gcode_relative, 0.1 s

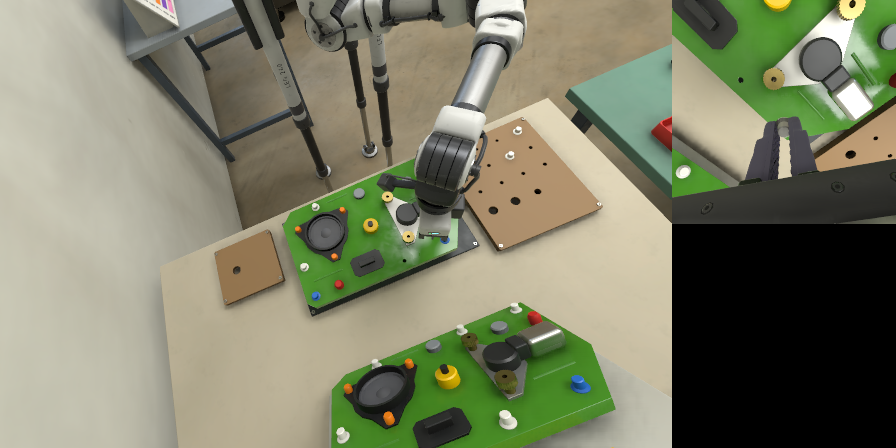R 768 -24 117, 0 -1 -100, -85 52 0, 12. Base. Camera 964 -179 705, -44 -2 -90, 37 91 -20

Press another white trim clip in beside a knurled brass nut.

G91 G1 X5.3 Y-16.6 Z-6.7 A0.0 B0.0 C0.0 S0.0
